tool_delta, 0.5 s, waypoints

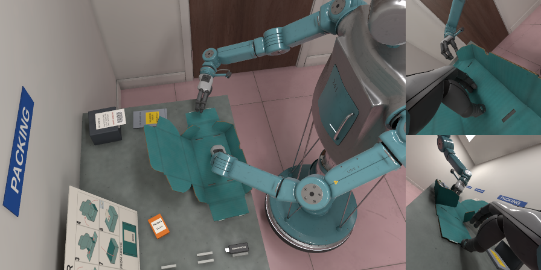R -28 1177 906, -21 75 -63, -18 -66 -73, 43, tips 15 18 125, 21 76 125, 4 76 125. L 34 1194 649, -6 100 0, 18 1 -98, 42, tips 15 -18 124, 21 -75 125, 4 -75 125. Base. Camera 1211, -2 84 55, 100 2 0

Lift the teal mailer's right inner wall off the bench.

R502505503499502499488t501501499i500500500m500500500 L502502513499500500500t501497500i500494500m500500500 B500500500
